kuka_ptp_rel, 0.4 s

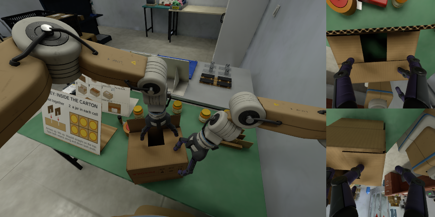R joints 77 19 -92 101 -60 -2 -28, 316 -14 203, -12 46 -88, -96 -28 -2, 75, tips 0 -48 146, 0 43 147. L joints 102 0 -116 85 -63 13 -79, 397 75 225, 2 -2 -100, 27 -96 3, 126, tips 0 73 147, 0 -73 146. Torso joints 605. Base. Camera 96 11 715, 68 11 -72, 16 -99 0

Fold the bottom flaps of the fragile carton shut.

R: PTP_REL {A1 0.00, A2 -0.01, A3 0.00, A4 -0.12, A5 0.01, A6 0.07, A7 -0.09}
R: GRIP(73.2)
R: SET_thumb({thumb_x 0.0, thumb_y 3.6, thumb_z -0.9})
L: PTP_REL {A1 7.89, A2 3.14, A3 0.61, A4 -4.36, A5 -4.43, A6 9.57, A7 -7.44}
L: SET_thumb({thumb_x 0.0, thumb_y 1.9, thumb_z -2.1})
L: SET_index({index_x 0.0, index_y -2.4, index_z -1.1})
